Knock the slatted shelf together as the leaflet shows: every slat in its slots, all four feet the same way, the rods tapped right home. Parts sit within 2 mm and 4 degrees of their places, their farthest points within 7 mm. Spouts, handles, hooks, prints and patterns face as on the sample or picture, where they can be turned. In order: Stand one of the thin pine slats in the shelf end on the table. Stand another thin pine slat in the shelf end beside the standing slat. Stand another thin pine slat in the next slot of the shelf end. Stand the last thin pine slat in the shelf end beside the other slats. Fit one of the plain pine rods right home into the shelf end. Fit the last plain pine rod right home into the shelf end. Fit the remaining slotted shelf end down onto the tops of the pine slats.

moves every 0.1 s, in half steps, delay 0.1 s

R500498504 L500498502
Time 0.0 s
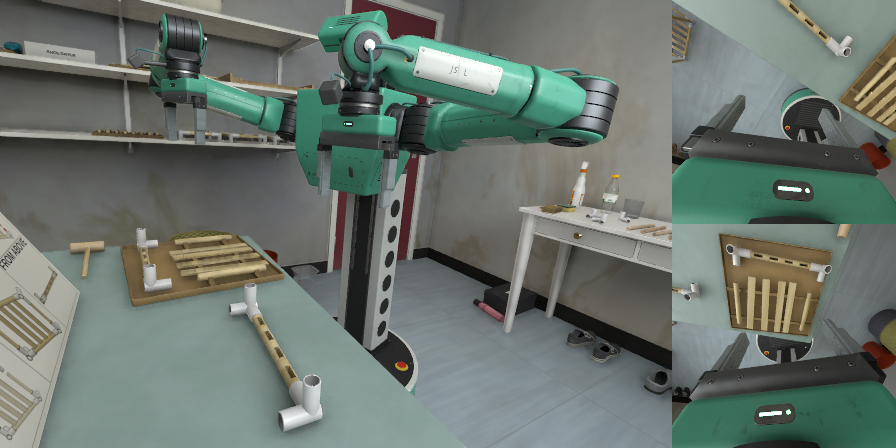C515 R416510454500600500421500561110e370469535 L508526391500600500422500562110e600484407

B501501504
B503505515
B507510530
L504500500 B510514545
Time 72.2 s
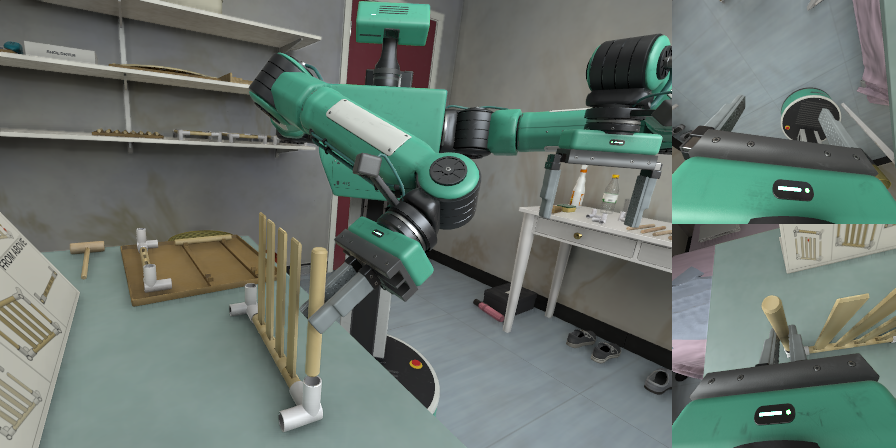C515 R499550336432563463452499588014e475482420 L598526382500600500402500517110e671484439

R498520502500500498500
R498518502
R498518502
R498518502502500496500
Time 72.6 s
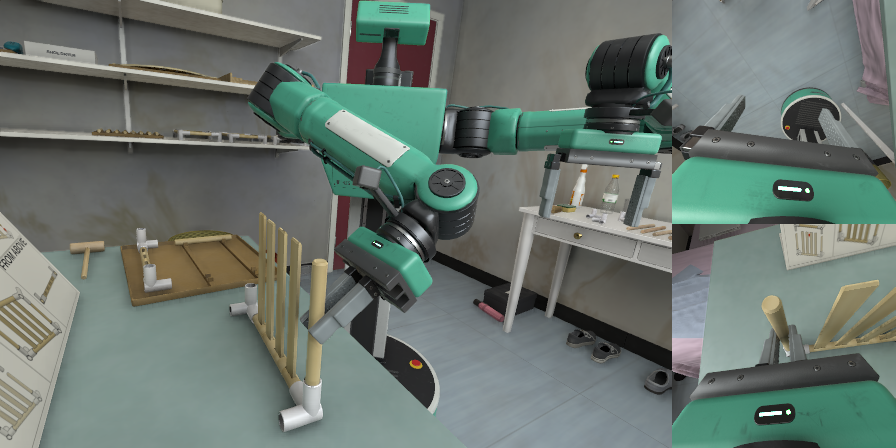C515 R499552336432563463452500588014e475486420 L598526382500600500402500517110e671483439

R498518502504500496500
hold
hold
L498498498
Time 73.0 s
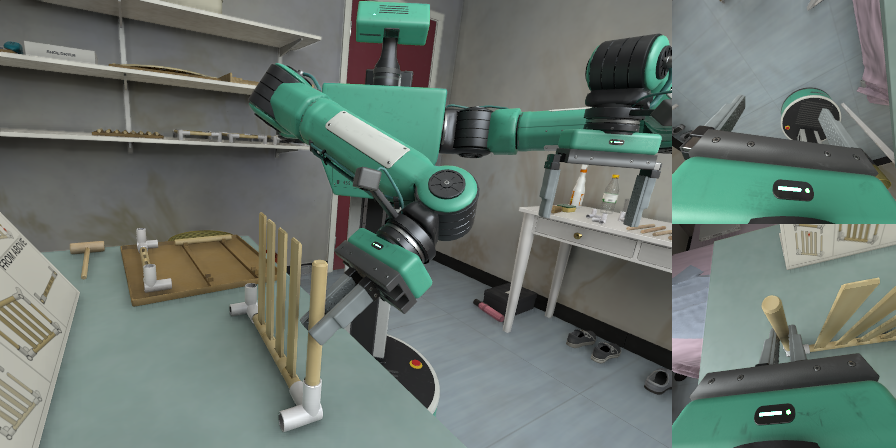C515 R499553336432563463452500588014e475487420 L598526382500600500402500517110e671483439

R498516502 L493496495500498500460
L484494479500496500460
L472490461500494500460
L458486438500490500460
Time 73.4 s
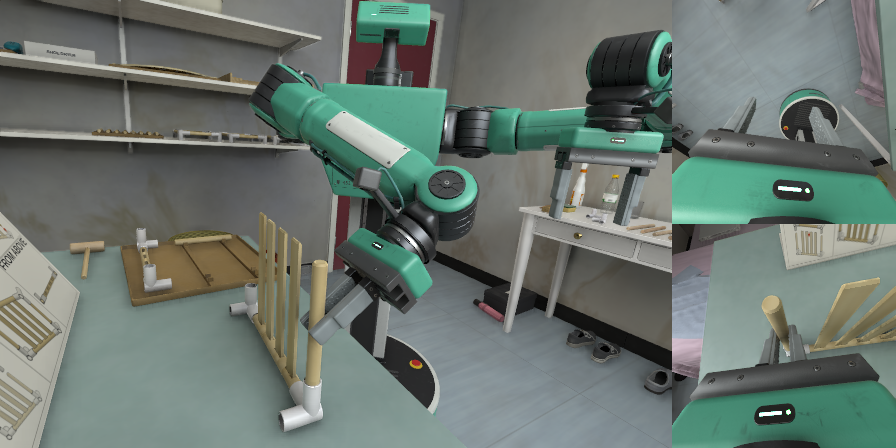C515 R499553336432563463452500588014e475487420 L596525379500600500401500515069e669483437

L448482421500486500460
L441480413500484498460
L439478412498482498500
L439478410498482500500e415482438
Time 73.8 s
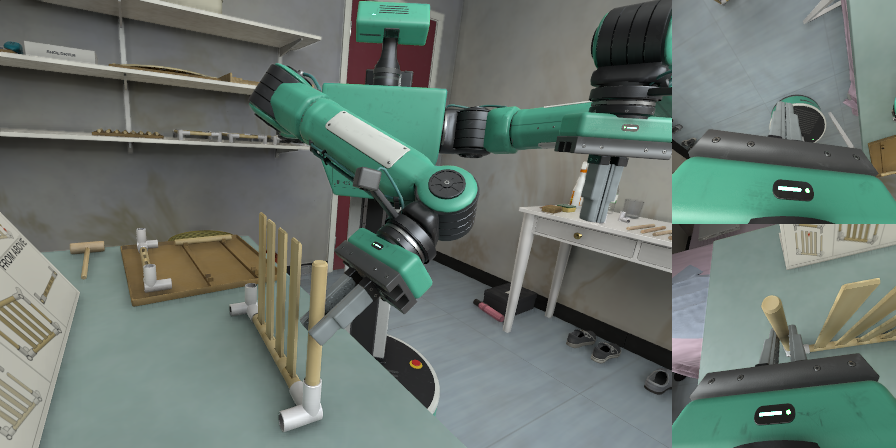C515 R499553336432563463452499588015e475487420 L585522362500600501400500505000e656481424

L439478408498484500500e410480443
L439478410498484500500e404480447
L435480416498484500500
L431484428498482500500
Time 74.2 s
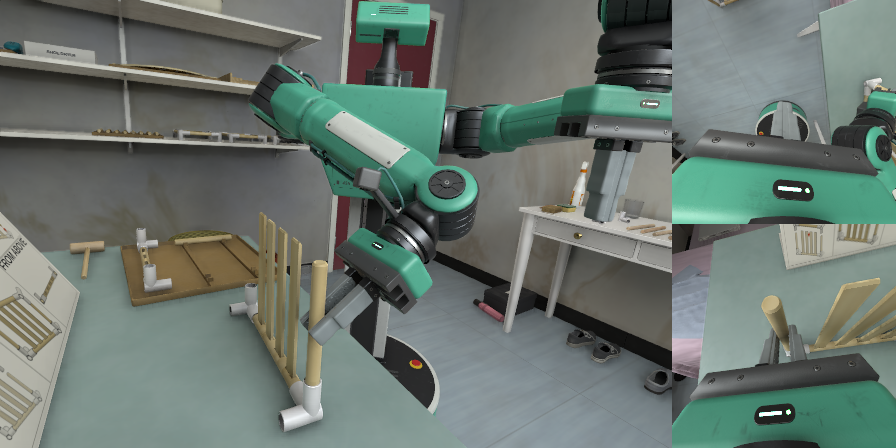C515 R499553336432563463452499588015e475487420 L572518343500600501400500492000e637476411

L424490443498482500500
L418496462498484500500
L411500477498484500500
L410502485498484500500e414498482
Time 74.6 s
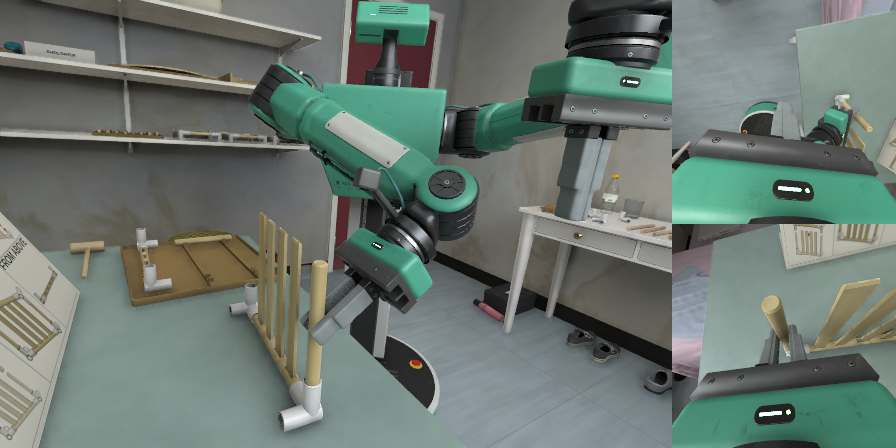C515 R499553336432563463452499588015e475487420 L555516332500600501402500480000e616475403

L408504487498484500500e410496487
L410504487498484498500e405500491
L410504487498484498500e397504494
L410504487498486500500e391504499
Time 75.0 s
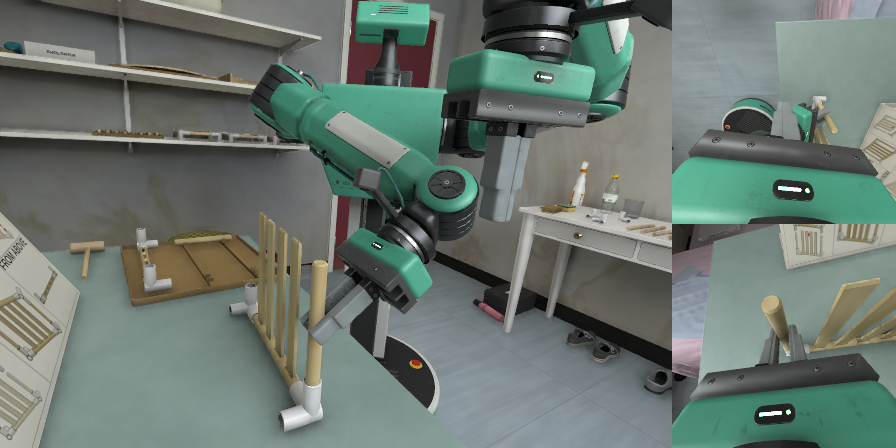C515 R499553336432563463452500588015e475487420 L536517329501600500405500468000e597474401

L412504489498486500500
L419506494500486500500
L428508501500488500500
L443510512498492500500
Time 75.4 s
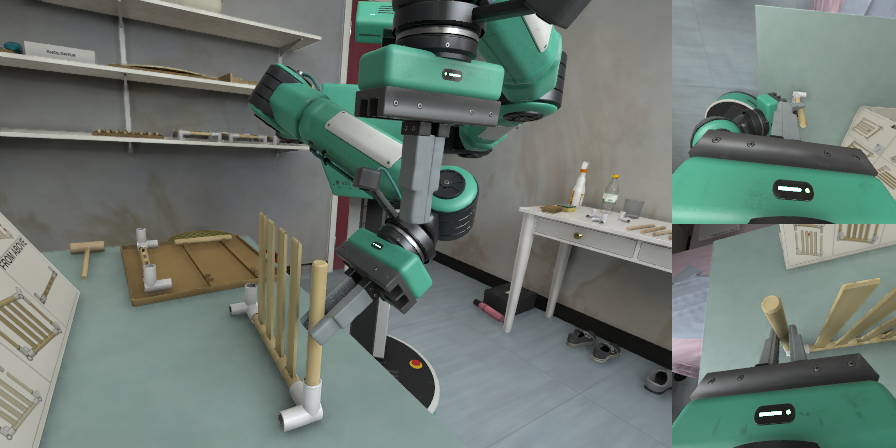C515 R499553336432563463452500588015e475487420 L518518327501600500409500458000e574475402

L456512518498494500500
L464514522500496500500
L464516524500496500500
L464516526500496500500
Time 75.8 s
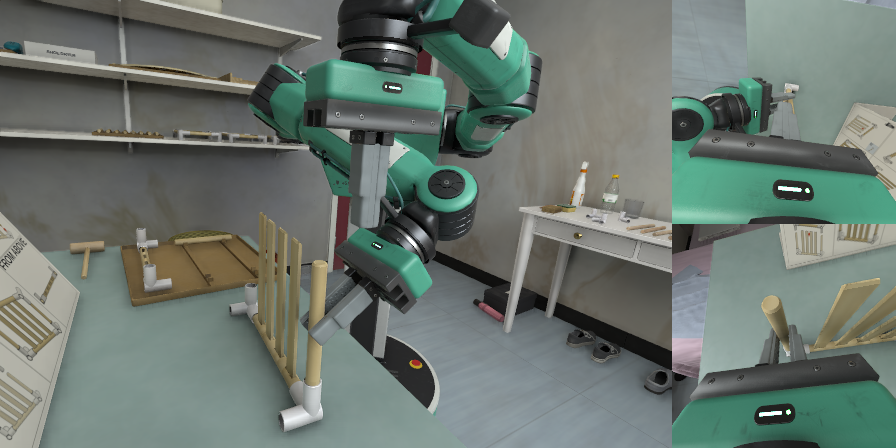C515 R499553336432563463452500588015e475487420 L508521330501600499411500454000e566477403

L466514525500496500500
L468514523500496500500
L472514519500496500500e484504506
L479516514e486502505
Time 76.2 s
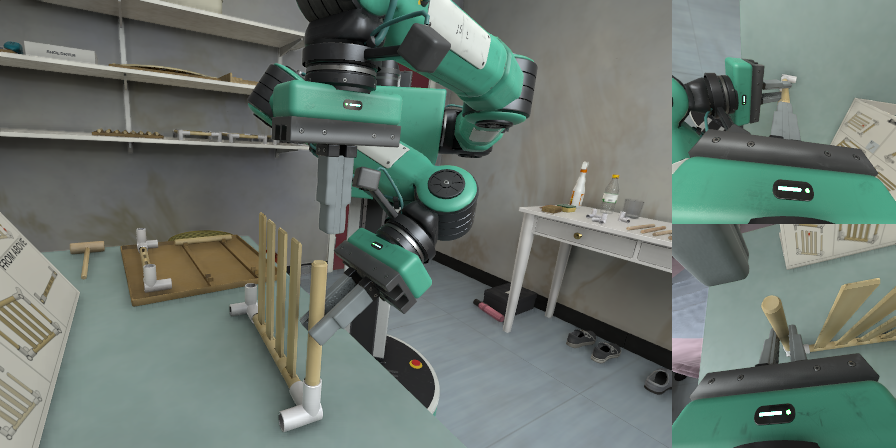C515 R499553336432563463452500588015e475486420 L501524335501600499413500451000e564479403

L489514509e490506503
L496512504
L498508502
L500504502
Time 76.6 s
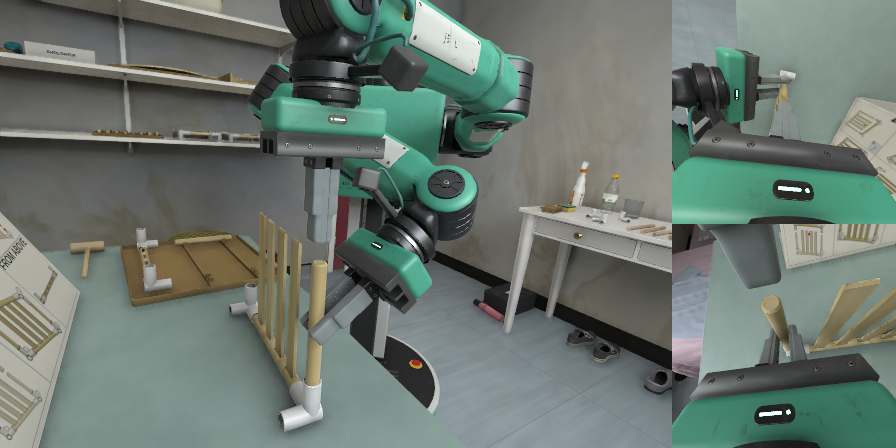C515 R499553336432563463452500588015e475487420 L499527337501600499413500450000e563479403

hold
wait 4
L502500502
hold
L500500502
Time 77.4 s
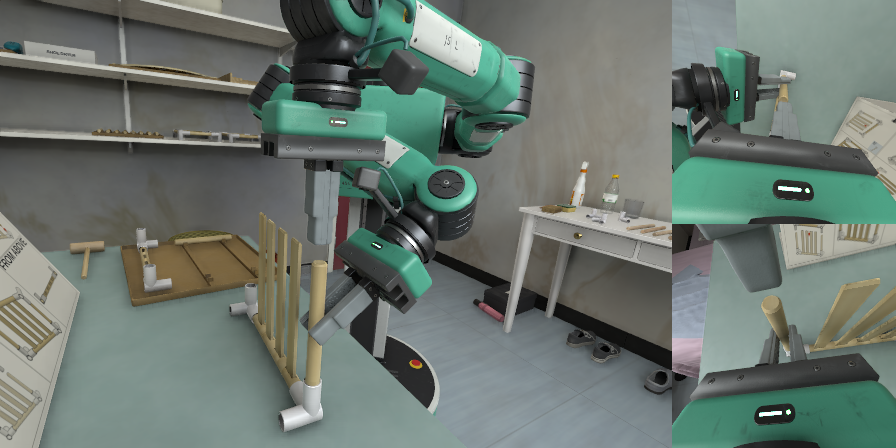C515 R499553336432563463452500588015e475487420 L499528337501600499413500451000e564480403

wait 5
L500502502
L500506502
L502514500500498502500
L504520500
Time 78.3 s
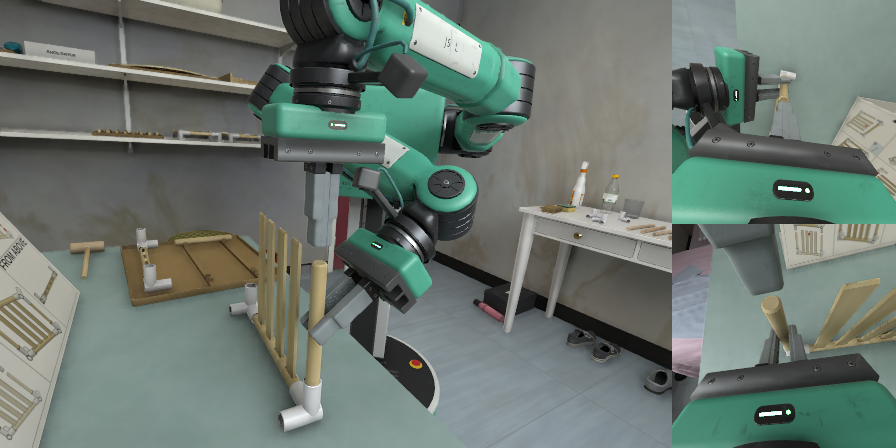C515 R499553336432563463452500588015e475487420 L499529337501600499413500451000e564480403

L504520500
R498518502 L502518500
R498522502 L500522500
R498526502 L500526502
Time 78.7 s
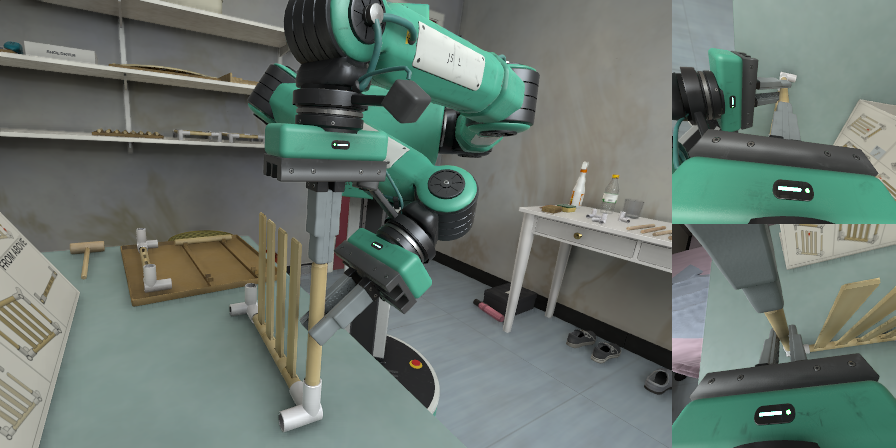C515 R499553336432563463452500588015e475487420 L499533337500600499413500450000e566482402

R498528502502500500500 L500530502
R498530502502500500500 L500540500
R498530500 L498546498
R498528500502500500500 L498548498
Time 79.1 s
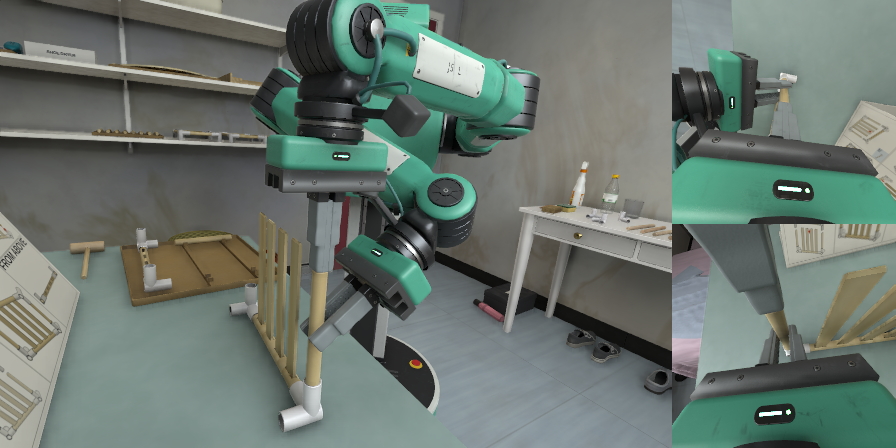C515 R499555336432563462452500588015e476488420 L500536337499600499414499450000e566484402

L498544500
L498538500500500500500
hold
hold
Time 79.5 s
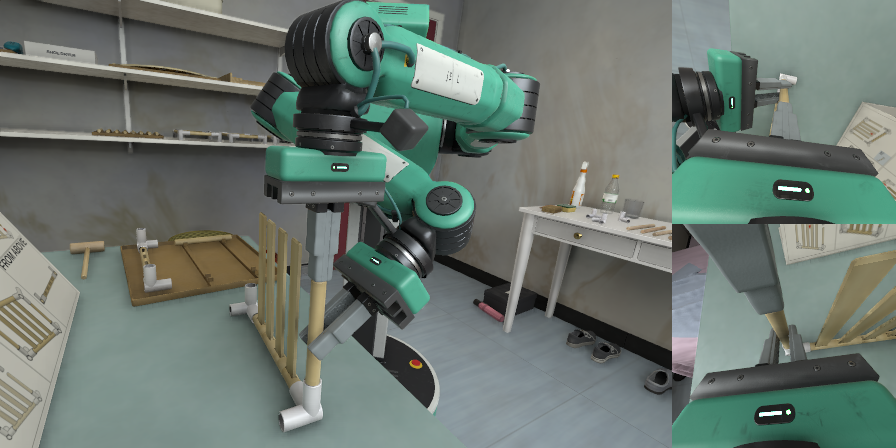C515 R499557336432563462452500588015e476490420 L499537337499600499414499450000e566485402

L498532500
L498526500
R498504502 L498510500
R498500502500500502500 L498494500
L498476502
L500460504
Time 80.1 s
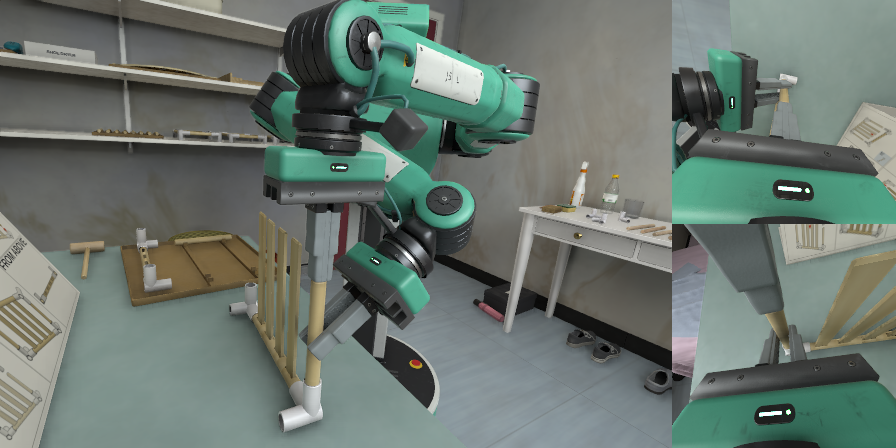C515 R499557336432563463452500588015e476489420 L499537336500600500414500450000e566485402

L501466506
L500484504
hold
L500498502
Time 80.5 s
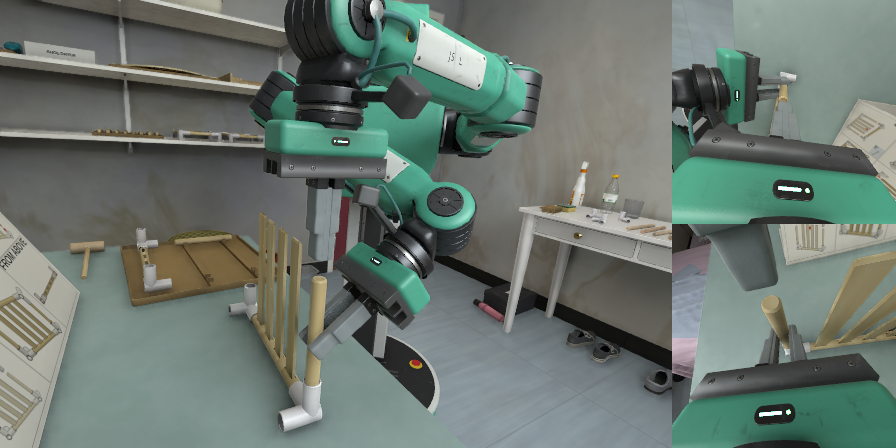C515 R499557336431562462452500588015e476489420 L499532336500600499414499450000e566482402

hold
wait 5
R498500502500500500510
hold
hold
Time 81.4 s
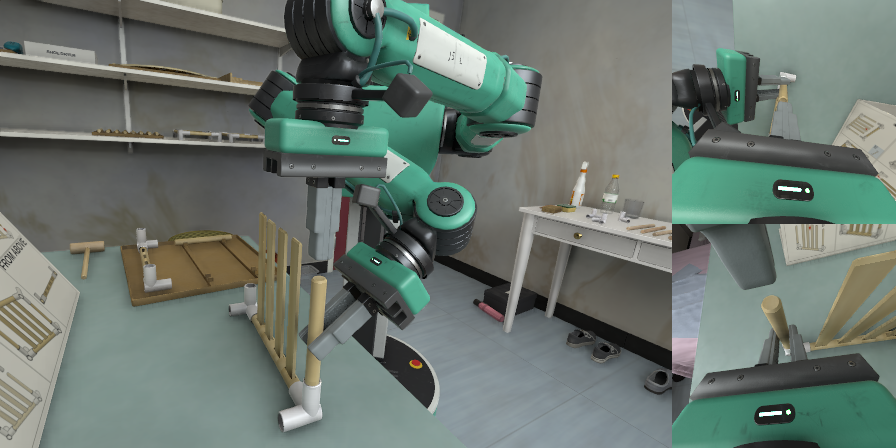C515 R499557336432562462452500588024e476489420 L499531336500600499414499450000e566482402

hold
R500498504
R502498504
R509496507 L500496504
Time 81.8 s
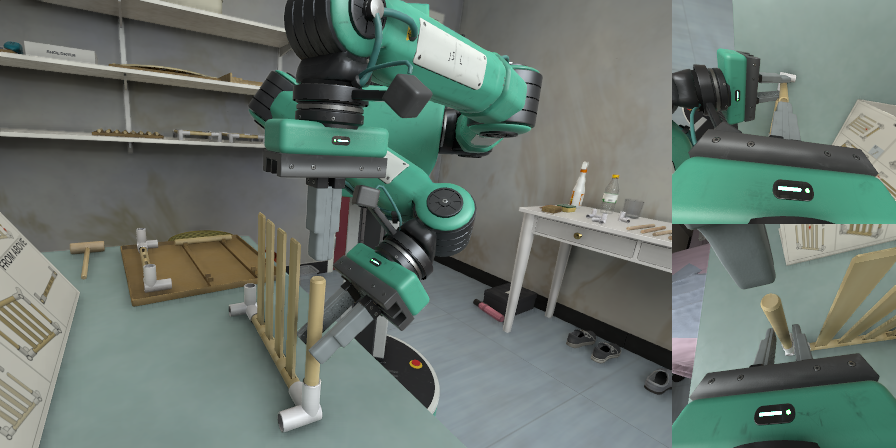C515 R499558336431562462452500588025e475489420 L499531336500600499414499450000e566482402

R519492514
R530486523 L500494504
R541482530502500498500 L500492504
R534484543504500496500 L500490504
